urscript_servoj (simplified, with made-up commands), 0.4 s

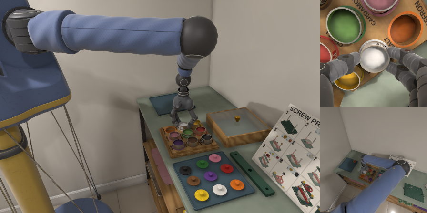R joints 90 57 -117 110 -63 -9 31, 647 -388 55, 1 1 -100, -34 94 1, 44, tips 0 -34 176, 15 33 178, -15 32 178. Torso joints 870. Camera -100 -1162 749, 53 70 -47, 77 -63 -6
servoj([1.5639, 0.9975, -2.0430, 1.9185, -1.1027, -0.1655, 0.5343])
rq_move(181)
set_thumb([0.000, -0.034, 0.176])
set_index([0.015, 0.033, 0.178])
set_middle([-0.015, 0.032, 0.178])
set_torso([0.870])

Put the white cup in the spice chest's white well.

servoj([1.5587, 0.9970, -2.0425, 1.9166, -1.0975, -0.1697, 0.5322])
rq_move(205)
set_thumb([0.000, -0.024, 0.174])
set_index([0.015, 0.024, 0.176])
set_middle([-0.015, 0.026, 0.176])
